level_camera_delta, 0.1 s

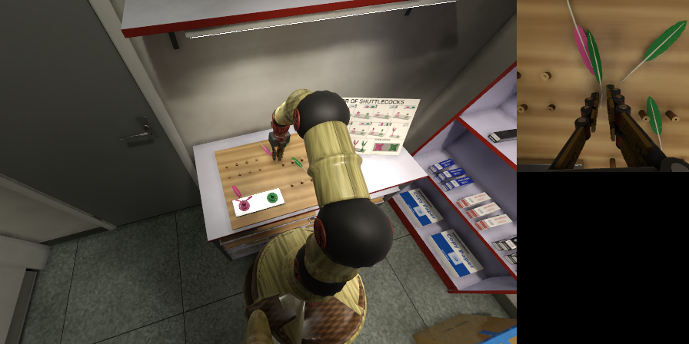R 98 848 614, 0 100 0, 94 0 34, 13. Camera 898, 0 85 52, 100 0 0

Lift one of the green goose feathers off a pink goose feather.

R499505500500500500500
